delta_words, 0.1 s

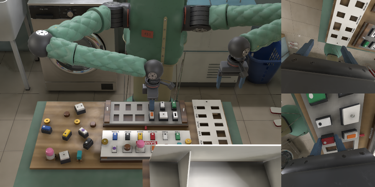R 71 1174 1188, 0 100 1, 1 1 -100, 41. L 414 1050 1187, 0 100 0, -100 0 -2, 90. Base. Camera 1232, 1 68 73, 100 -2 0

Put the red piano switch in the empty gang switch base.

R left 1 down 7 away 1 close 9 L right 0 B500500500
